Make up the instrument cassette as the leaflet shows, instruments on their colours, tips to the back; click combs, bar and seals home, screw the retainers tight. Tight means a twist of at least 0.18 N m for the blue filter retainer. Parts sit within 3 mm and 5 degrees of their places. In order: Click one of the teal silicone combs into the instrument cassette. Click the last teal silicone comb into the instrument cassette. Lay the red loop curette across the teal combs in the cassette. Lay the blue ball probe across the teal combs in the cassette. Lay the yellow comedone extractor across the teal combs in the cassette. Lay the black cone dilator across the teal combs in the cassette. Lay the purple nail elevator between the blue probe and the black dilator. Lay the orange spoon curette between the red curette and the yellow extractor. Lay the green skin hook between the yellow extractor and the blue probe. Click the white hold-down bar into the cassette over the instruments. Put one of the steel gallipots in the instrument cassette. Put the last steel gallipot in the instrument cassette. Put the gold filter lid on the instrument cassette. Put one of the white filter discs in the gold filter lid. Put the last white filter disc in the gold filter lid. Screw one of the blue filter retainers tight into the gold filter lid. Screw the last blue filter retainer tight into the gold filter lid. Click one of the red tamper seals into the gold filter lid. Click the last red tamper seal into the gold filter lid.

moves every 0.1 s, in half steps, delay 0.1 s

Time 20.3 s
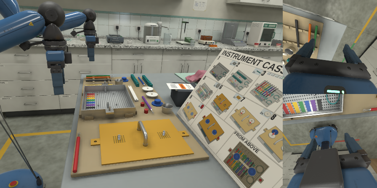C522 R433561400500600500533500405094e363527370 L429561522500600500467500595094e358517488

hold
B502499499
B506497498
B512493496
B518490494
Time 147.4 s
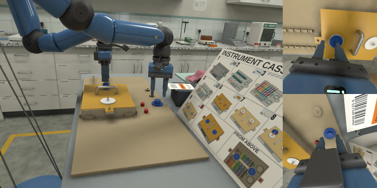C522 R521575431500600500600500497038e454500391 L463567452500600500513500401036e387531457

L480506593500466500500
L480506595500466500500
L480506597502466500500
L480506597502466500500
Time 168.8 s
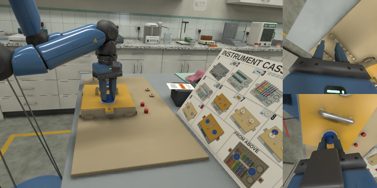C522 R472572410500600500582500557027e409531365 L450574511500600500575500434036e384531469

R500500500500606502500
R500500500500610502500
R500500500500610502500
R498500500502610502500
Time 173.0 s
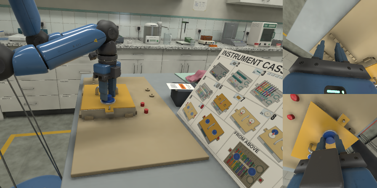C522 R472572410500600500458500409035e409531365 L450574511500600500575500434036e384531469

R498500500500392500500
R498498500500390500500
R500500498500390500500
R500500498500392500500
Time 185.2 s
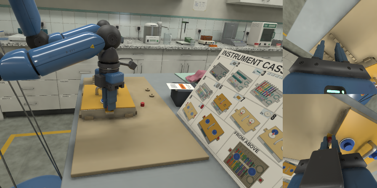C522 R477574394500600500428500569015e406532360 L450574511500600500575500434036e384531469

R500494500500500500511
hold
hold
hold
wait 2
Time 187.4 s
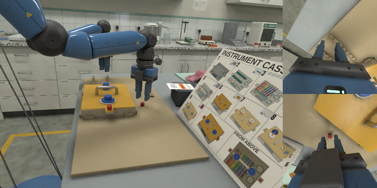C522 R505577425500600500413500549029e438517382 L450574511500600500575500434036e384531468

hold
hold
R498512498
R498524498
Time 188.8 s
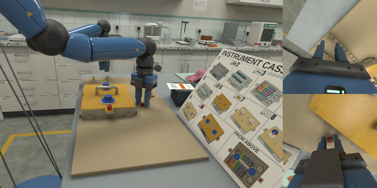C522 R505584425500600500413500549029e438516382 L450574511500600500575500434036e384531469

hold
R500496500
R500482500
R496466502
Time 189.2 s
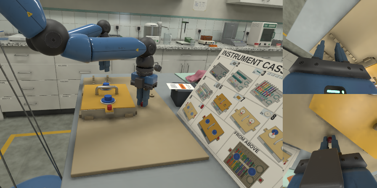C522 R505584425500600500413500549015e438516382 L450574511500600500575500434036e384531469

R483458511500496500500
R466456524498494500500
R447456539498492500500
R433458550500490500500
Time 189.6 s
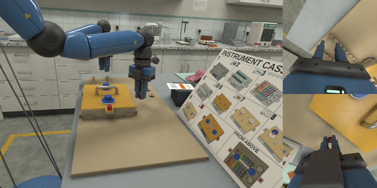C522 R502576427500600500411500547015e435518382 L450574511500600500575500434036e384531469

R422468557500488502500
R418478559500486502500
R416488561500486502500
R416494563500486500500
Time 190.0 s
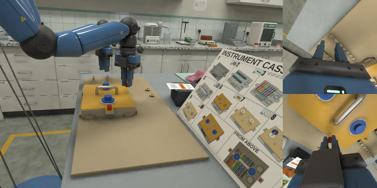C522 R486568439500600500408500538015e428521385 L450574511500600500575500434036e384531469

R420498559500486500500
R424504555500488502500
R435506546502490502500
R450506537502492500500
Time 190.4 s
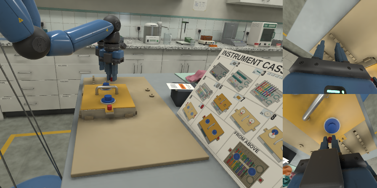C522 R468568453500600499404500529015e421521390 L450574511500600500575500434036e384531469

R466506524500494500500
R481504515
hold
R498500502
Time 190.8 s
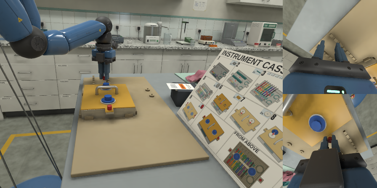C522 R460569458500600500403500524015e418521392 L450574511500600500575500434036e384531469

hold
hold
R502502504
R503506510
R503506510500498500500
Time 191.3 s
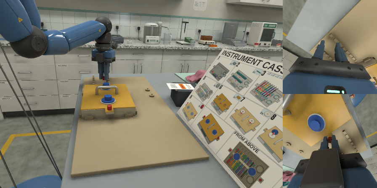C522 R460570459500600500403500525015e418521392 L450574511500600500575500434036e384531469

R502504506
R500508504
R500516502
R500518500
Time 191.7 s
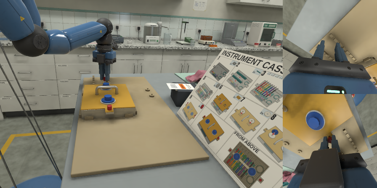C522 R460571461500600500403500524015e418520393 L450574511500600500575500434036e384531469

R500520500502500500500
R500520500
R500522500
hold
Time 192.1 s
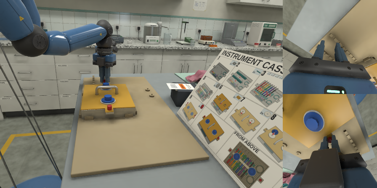C522 R460574461500600501403500524015e418520393 L450574510500600500575500434036e384531468

hold
R500512500
R500504500
R500500500
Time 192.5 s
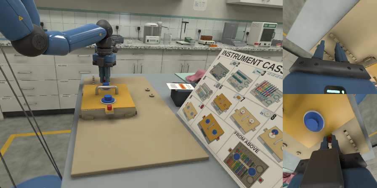C522 R460574461500600501403500524015e418521393 L450574510500600500575500434036e384531468

R500494500
hold
hold
R500494500500500500511
hold
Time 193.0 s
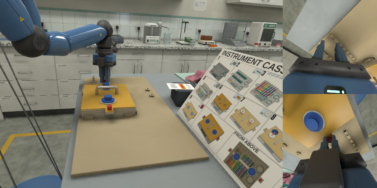C522 R460574461500600500403500524015e418521393 L450574511500600500575500434036e384531469

hold
hold
hold
hold
R498500498
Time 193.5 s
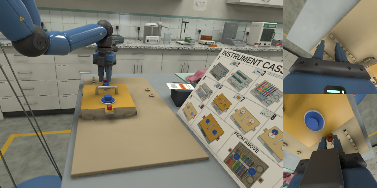C522 R460573461500600500403500524026e418521393 L450574511500600500575500434036e384531469

R498488500
R498476496
R496472474
R491474445502500498500
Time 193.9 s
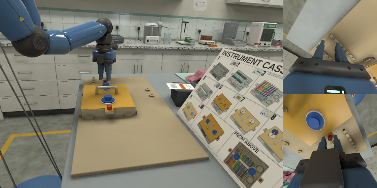C522 R460570460500600500403500524026e418521393 L450574511500600500575500434036e384531469

R487476421
R486478403502500498500
R485482395504500496500
R483484393504500496500
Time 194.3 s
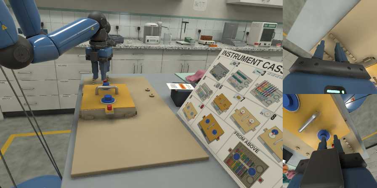C522 R457565442502600503403501524026e412527380 L450574511500600500575500434036e384531469

R483492393
R483502393500500498500
R483506391
R483508391
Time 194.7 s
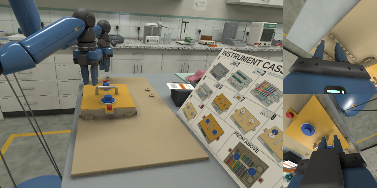C522 R454563419504600506403503524026e402532362 L450574511500600500575500434036e384531469

R483510389496502500500
R481510389494500502500
R481510393494500504500
R484508401494500504500
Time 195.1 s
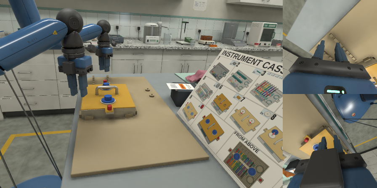C522 R450565395503600504403502524026e388533349 L450574511500600500575500434036e384531469

R487506417494500504500
R488506435496500504500
R491506455
R496504472496500502500
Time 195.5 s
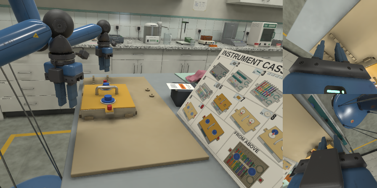C522 R447566378501600501403500524026e377531346 L450574511500600500575500434036e384531469

R499502486
hold
R500500500500500500500
hold
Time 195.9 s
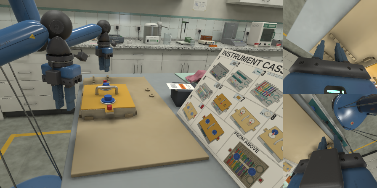C522 R446567376500600500403500524026e375531346 L450574511500600500575500434036e384531469

hold
hold
hold
hold
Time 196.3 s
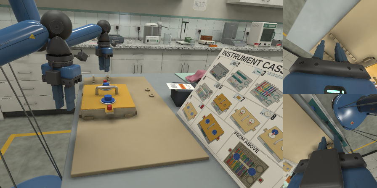C522 R446567376500600500403500524026e375531346 L450574511500600500575500434036e384531469

hold
hold
hold
hold
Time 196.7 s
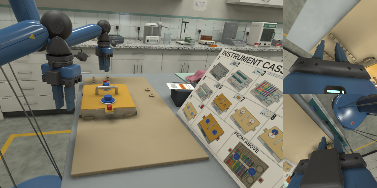C522 R446567376500600500403500524026e375531346 L450574511500600500575500434036e384531469

done
